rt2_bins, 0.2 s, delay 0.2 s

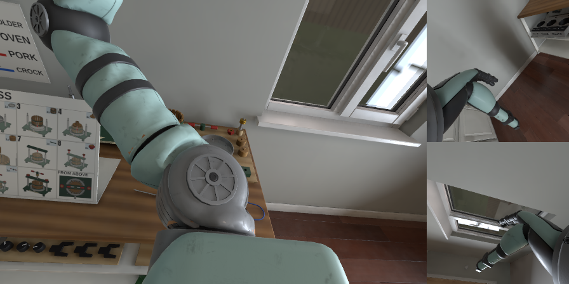R -24 -498 1428, -89 -15 -44, 0 -95 32, 81, tips 13 -10 103, 18 89 104, 3 90 105. L 396 398 1072, 0 0 -100, -100 0 0, 81, tips 13 10 103, 18 -89 104, 3 -89 105. Base. Head -85 38. Camera 87 -85 1344, -3 -79 -62, -98 -9 17

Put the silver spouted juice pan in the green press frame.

0 128 128 128 128 128 128 0 128 128 128 128 128 128 128 128 128 128 128 128 128 128 128 0 128 128 128 128 128 128 128 128 128 133 129 136 128 128
